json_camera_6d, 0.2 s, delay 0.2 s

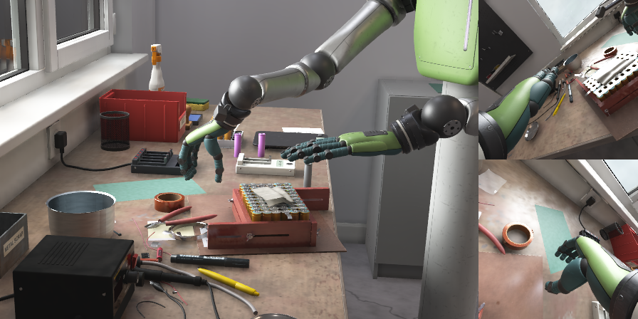R -88 36 1627, 1 96 28, -94 -9 34, 58, tips 15 4 124, 21 77 125, 4 77 125, -12 77 122, -27 81 110. L 167 49 1250, -44 87 23, 90 42 11, 30, tips 55 -104 75, 27 -143 97, 4 -154 102, -17 -145 97, -40 -123 85. Camera 529, 3 -96 -27
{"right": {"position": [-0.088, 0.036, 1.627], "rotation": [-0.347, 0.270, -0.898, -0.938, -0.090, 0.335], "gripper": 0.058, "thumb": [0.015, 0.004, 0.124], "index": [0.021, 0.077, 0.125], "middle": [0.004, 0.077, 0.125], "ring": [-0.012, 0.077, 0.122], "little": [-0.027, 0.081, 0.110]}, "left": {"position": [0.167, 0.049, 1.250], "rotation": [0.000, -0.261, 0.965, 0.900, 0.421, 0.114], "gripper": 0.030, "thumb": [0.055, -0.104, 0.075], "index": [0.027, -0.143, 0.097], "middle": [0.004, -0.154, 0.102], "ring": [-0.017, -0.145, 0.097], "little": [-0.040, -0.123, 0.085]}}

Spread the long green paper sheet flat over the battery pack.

{"right": {"position": [-0.111, 0.031, 1.634], "rotation": [-0.058, 0.280, -0.958, -0.998, -0.015, 0.056], "gripper": 0.036, "thumb": [0.015, 0.020, 0.124], "index": [0.021, 0.070, 0.125], "middle": [0.004, 0.071, 0.125], "ring": [-0.012, 0.072, 0.122], "little": [-0.027, 0.074, 0.109]}, "left": {"position": [0.167, 0.049, 1.249], "rotation": [-0.001, -0.260, 0.966, 0.900, 0.420, 0.114], "gripper": 0.029, "thumb": [0.055, -0.104, 0.074], "index": [0.027, -0.143, 0.097], "middle": [0.004, -0.153, 0.102], "ring": [-0.017, -0.145, 0.098], "little": [-0.039, -0.123, 0.085]}}
